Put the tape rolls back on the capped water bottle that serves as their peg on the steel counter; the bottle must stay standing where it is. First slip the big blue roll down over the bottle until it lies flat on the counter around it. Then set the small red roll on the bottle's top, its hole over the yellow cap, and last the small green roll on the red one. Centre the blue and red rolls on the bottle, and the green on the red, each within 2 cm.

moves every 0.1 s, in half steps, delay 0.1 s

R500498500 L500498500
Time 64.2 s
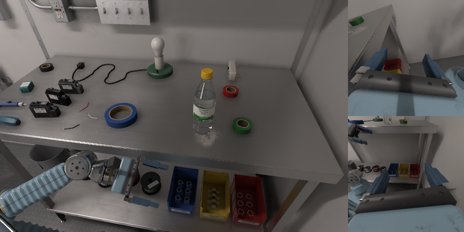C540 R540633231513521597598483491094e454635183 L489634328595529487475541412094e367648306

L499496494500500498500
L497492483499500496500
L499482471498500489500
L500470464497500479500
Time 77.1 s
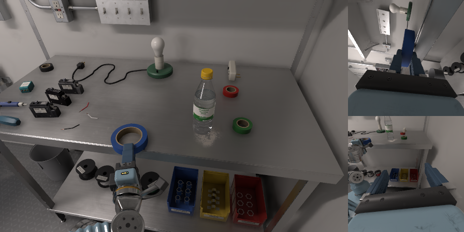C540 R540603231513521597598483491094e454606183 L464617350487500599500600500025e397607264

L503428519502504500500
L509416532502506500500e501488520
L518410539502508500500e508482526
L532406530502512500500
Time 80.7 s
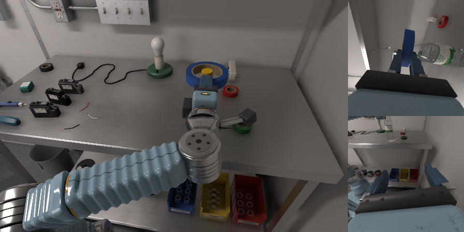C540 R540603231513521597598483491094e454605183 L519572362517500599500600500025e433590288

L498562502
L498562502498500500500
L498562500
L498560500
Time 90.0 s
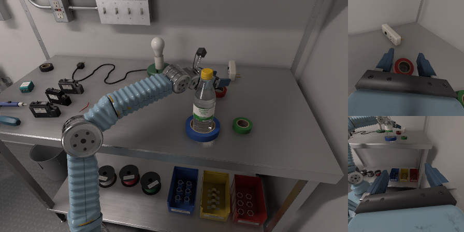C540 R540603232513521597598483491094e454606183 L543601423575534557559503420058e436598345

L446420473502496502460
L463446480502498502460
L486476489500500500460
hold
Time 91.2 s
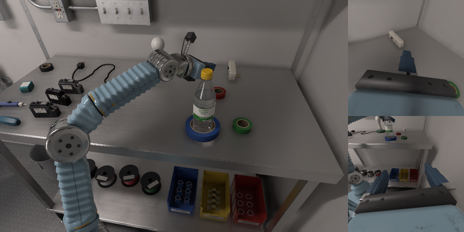C540 R540603232513521597598483491094e454606183 L534589418573536558561504421005e430595340

L526564513486496512540
L530574513484498513540
L529570509484500513540
L521550506488502510528
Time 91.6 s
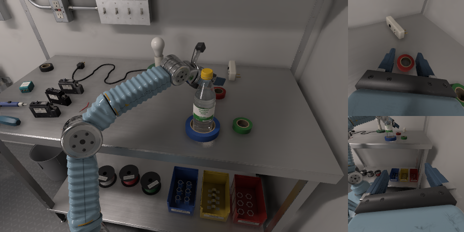C540 R540603232513521597598483491094e454606183 L540603421568549555562502422062e436597345

L512530502493502505500
L504512501
hold
hold
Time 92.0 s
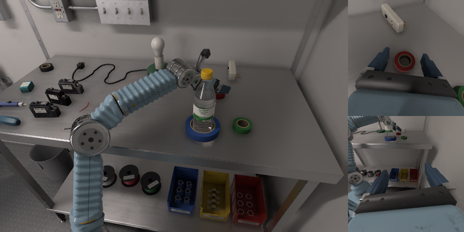C540 R540603232513521597598483491094e454606183 L543610422567553552562500421083e440599348

hold
L500502500498500502500
L504510503
L507520505497500504500
L507526505497500506500
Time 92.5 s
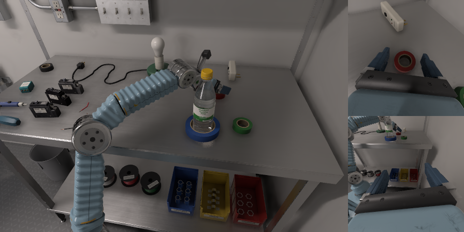C540 R540603232513521597598483491094e454606183 L544612422566555551562500421083e441600348

L506522503497500504500
L504514503498500502500
hold
L500500500500500502500
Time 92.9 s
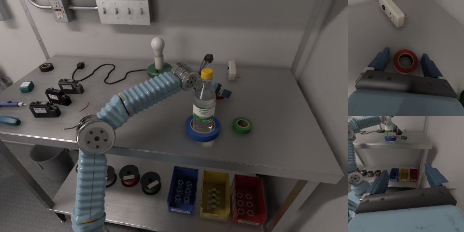C540 R540603232513521597598483491094e454606183 L545617424565557550562500421083e443601350

hold
L498496498500500500460
L498496498500500500460
L498496498500500500460
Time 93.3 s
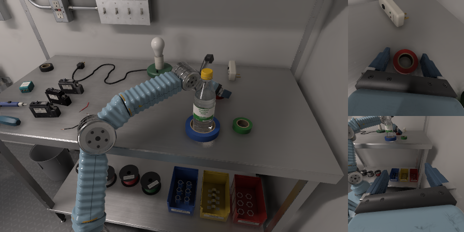C540 R540603232513521597598483491094e454606183 L545617423564558550562500421073e443601350

L498496500500500500460
L498496500500500498490
L498496500500500498490
L498496498500500500490
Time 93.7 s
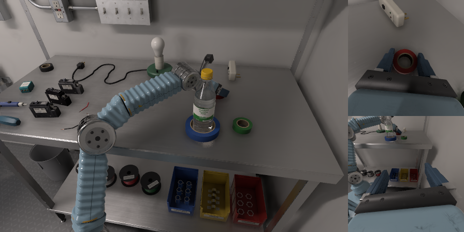C540 R540603232513521597598483491094e454606183 L545617424565558550562500421059e443601350

hold
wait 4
L492488497
L487476496500500502500
L477458492
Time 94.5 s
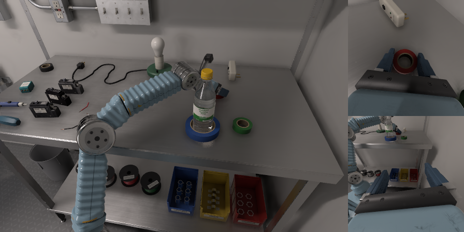C540 R540603232513521597598483491094e454606183 L544616423564558550562500421059e443601350

L470442487500498502500
L461426479502500502500
L460414473
L459412469502504500500
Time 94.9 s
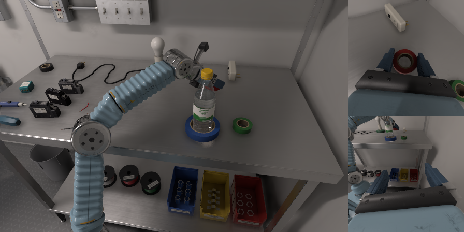C540 R540603232513521597598483491094e454606183 L537603420563559550562501421059e441599348

L461412465504506499500
L464410460505506497500
L469414456505506497500
L470416450505506497500
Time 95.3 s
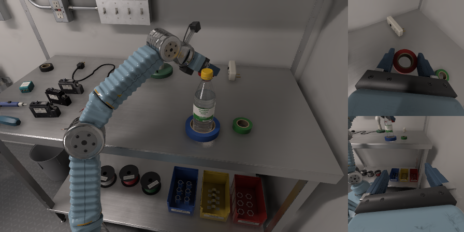C540 R540603232513521597598483491094e454606183 L530584412566557549558503419059e439597344

L473416445503506494500
L476422439503506494500
L481428434
L484436424
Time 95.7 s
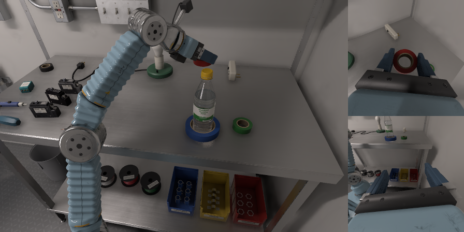C540 R540603232513521597598483491094e454606183 L524568400570553548555503417059e440596341

L491446419498498500500
L498462416496494501500
L505480422493492503500
L506494438493492505500
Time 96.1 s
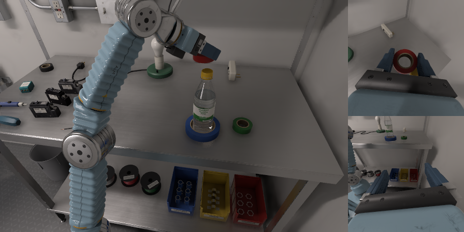C540 R540603232513521597598483491094e454606183 L523558383568554549557502418059e446594335

L505506460493492503500
L504514478
L499514492
L498508498500500502500
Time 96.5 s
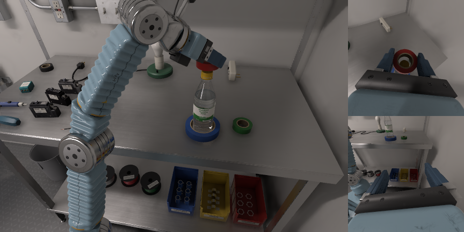C540 R540603232513521597598483491094e454606183 L524559375565557550561500421059e446593332

hold
hold
hold
L498498500
L498500498
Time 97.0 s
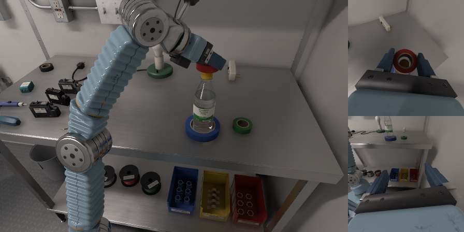C540 R540603232513521597598483491094e454606183 L524561375565558550561500421059e444593332

L496504497
L496506497
L496506499
L498508500
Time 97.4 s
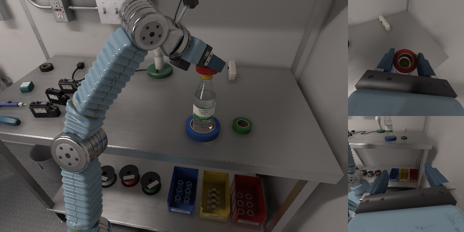C540 R540603232513521597598483491094e454606183 L524562374565558550561500421059e441593332

L498508500
L498508498
L498510500
L498508502
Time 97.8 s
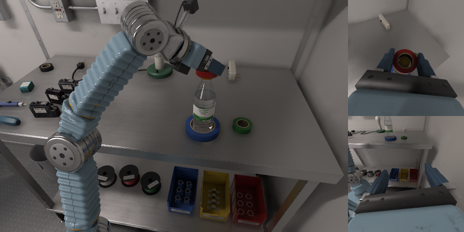C540 R540603232513521597598483491094e454606183 L524565374565558550561500421059e438592332

L498508500
L498508498
L498508500
L498508500
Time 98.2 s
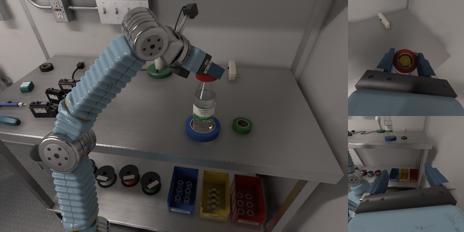C540 R540603232513521597598483491094e454606183 L524567374565558550561500421059e434592332

L498508500
L498508500
L498508500
L498508500
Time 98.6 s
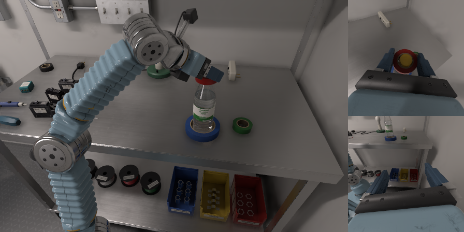C540 R540603232513521597598483491094e454606183 L524569375565558550561500421059e432592332

L498510500
L498508498
L498508498
L498508500
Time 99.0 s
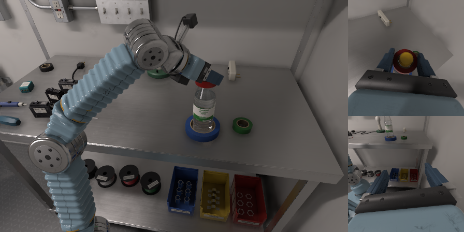C540 R540603232513521597598483491094e454606183 L524572374565558550561500421059e429592331

L498508500
L498508500
L498508500
L500498500
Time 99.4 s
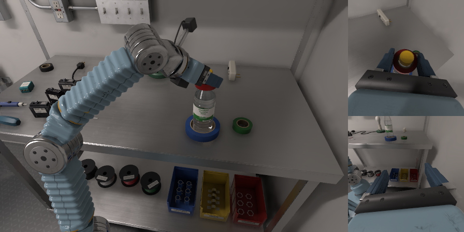C540 R540603232513521597598483491094e454605183 L524573374565557550561500421059e427592331

hold
hold
hold
hold
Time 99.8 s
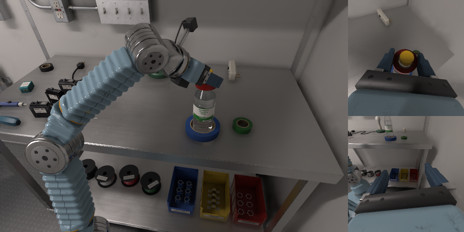C540 R540603232513521597598483491094e454606183 L524574374565558550561500421059e428592331

hold
L498498500500500500524
hold
hold
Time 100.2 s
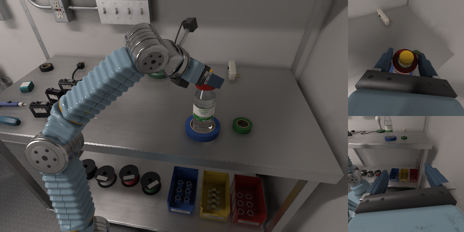C540 R540603232513521597598483491094e454606183 L524574374565558550561500421073e427592331

hold
hold
hold
L491496494
L480496487
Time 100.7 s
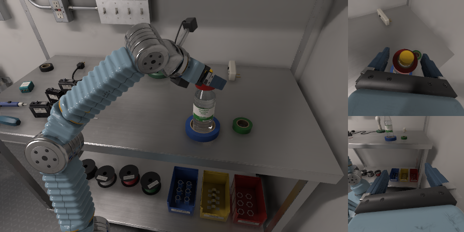C540 R540603232513521597598483491094e454606183 L524574374565558550561500421083e427592331

L462496473
L450498459498500500500
L451506443495496503500
L469518432492492509500
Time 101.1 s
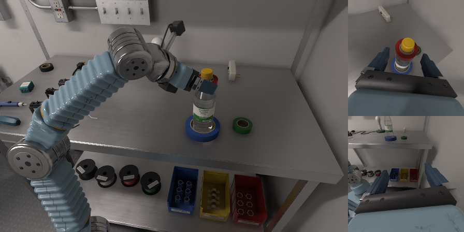C540 R540603232513521597598483491094e454606183 L515574367564558550561500421083e420592328

L505534432487486514500
L539546440485482518500
L561554451485478516500
L569556463488478512500
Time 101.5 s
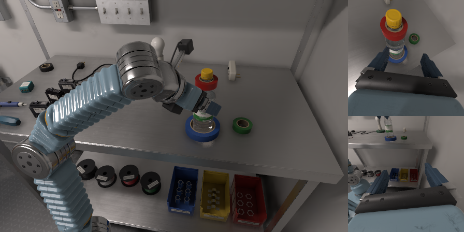C540 R540603232513521597598483491094e454606183 L518582354553568551570500428083e423591328

L574556484493478505500
L576554505498478500500
L573550524503478496500
L569548538507478495500
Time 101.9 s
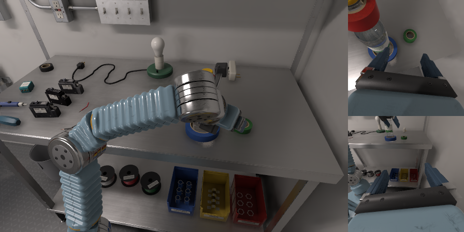C540 R540603232513521597598483491094e454606183 L535594352541572556581499441083e441592331

L563546549512480492500
L559546557513480492500
L550540555513482492500
L540536549513486494500
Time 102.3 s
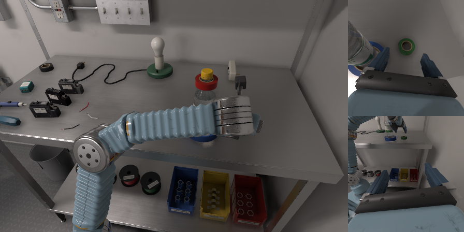C540 R540603232513521597598483491094e454606183 L548605363535565567589499455083e453595333

L525524535509490497500
L512514522507494497500
L502504511
L497498504
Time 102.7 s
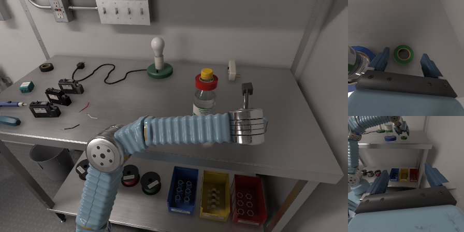C540 R540604232513521597598483491094e454606183 L554610370531560573592500461083e459597334

L498496500500500500500
hold
L498498502
L499504508500496500500
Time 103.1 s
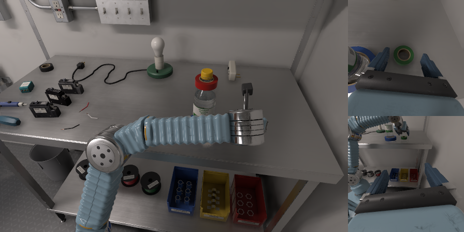C540 R540604232513521597598483491094e454606183 L554610370531560574592500461083e459597334

L500510514500494498500
L502518523502492498500
L504522527504490499500
L504520523504492499500
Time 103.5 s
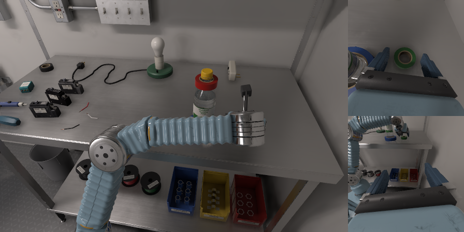C540 R540603232513521597598483491094e454606183 L554614374528559576594500466083e460598335

L501514516502494498500
L498506510
L497500504500498500500
hold
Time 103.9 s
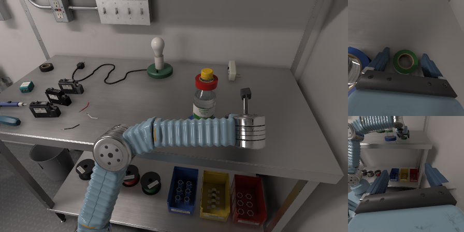C540 R540604232513521597598483491094e454606183 L555617377525558578595499469083e462599336

L498496500500500500460
L498496500500500500460
L498498500500500500460
L498498498500500500460
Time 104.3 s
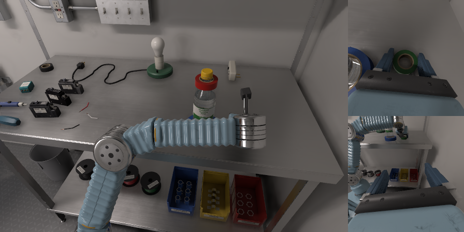C540 R540604232513521597598483491094e454606183 L555617377525558578595500470062e462599336

L498498500500500500490
L498498500500500500490
L498498500500500500490
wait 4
L496488497500502500500
L495474495500504500500
L491452492500508502500
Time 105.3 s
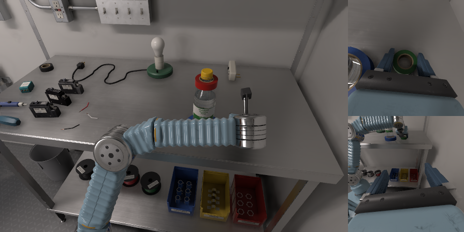C540 R540604232513521597598483491094e454606183 L555616377525558577595500469059e462599336

L488432488502512502500
L486414486506516501500
L486402486508520499500
L484400485509524497500
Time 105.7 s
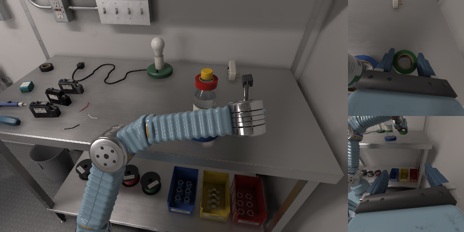C540 R540603232513521597598483491094e454606183 L553603374531557576592502461059e460598334

L482402485509526497500
L476400486507526495500
L473402489507526495500
L465404492507528495500
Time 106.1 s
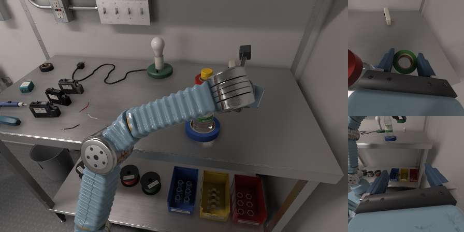C540 R540604232513521597598483491094e454606183 L550582371546553572583503445059e456596332

L458410497503528496500
L445418503498526498500
L436432509496524499500
L426454518493520503500
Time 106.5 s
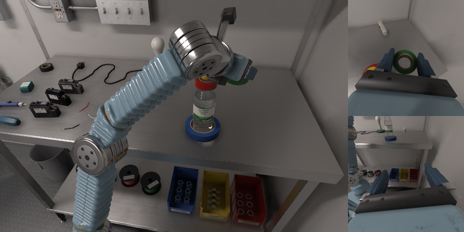C540 R540603232513521597598483491094e454606183 L541564370561551562570502429059e453594331

L425476522491516507500
L440494520491508507500
L459506513493504507500
L479512507
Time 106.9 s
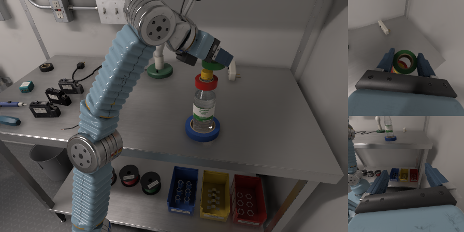C540 R540603232513521597598483491094e454606183 L526558374566556551561500421059e450594332

L491514503
L496508501
L498502500498500500500
hold
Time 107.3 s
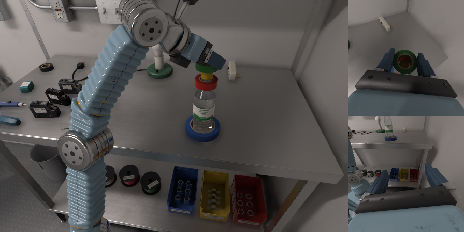C540 R540603232513521597598483491094e454606183 L524561375565558550561500421059e444593333

hold
L498498498
L500502498
L502504498
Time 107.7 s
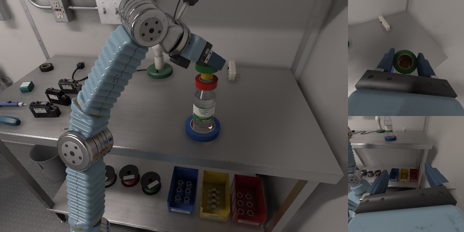C540 R540603232513521597598483491094e454606183 L524561375565558549561499421059e444593334

L500506498
L498508500
L496508499
L498506500
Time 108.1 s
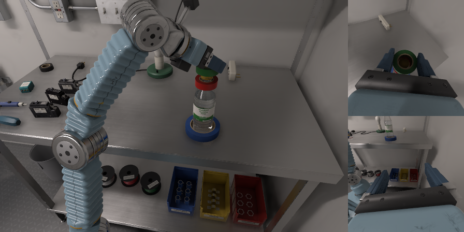C540 R540603232513521597598483491094e454606183 L524563375565558549561500421059e441593334

L498506500
L498506500
L498508500
L498508500
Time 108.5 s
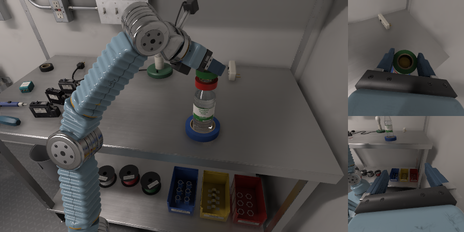C540 R540603232513521597598483491094e454606183 L524565375565558549561499421059e438593334

L498506500
L498508500
L498508500
L498506500
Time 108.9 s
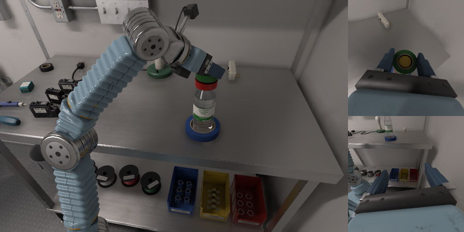C540 R540603232513521597598483491094e454606183 L524567375565558549561500421059e435593334

L498506500
L498508500
L498508498
L500498500
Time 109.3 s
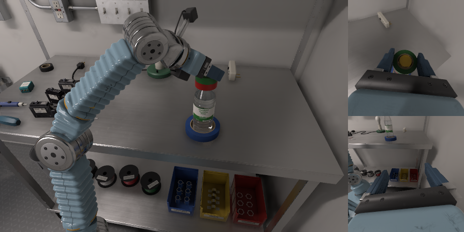C540 R540603232513521597598483491094e454605183 L524569375565557550561499421059e432592333

hold
hold
hold
hold
